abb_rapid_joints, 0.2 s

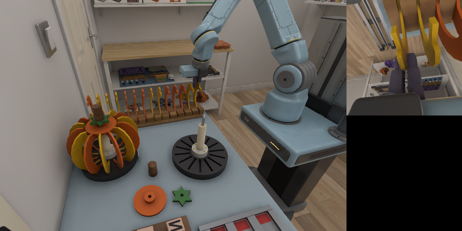R joints 74 34 71 130 -72 61 -72, 400 -151 978, 0 -16 -99, 100 0 0, 4. Torso joints 524. Camera 705 519 1311, -24 -79 -56, -96 28 1
MoveAbsJ [74.0,33.6,70.9,130.3,-71.9,60.7,-71.7], vmax, fine, tool0;
g_MoveTo 4.5;
Set_torso [524.3];

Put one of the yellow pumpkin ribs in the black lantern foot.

g_MoveTo 0.0;
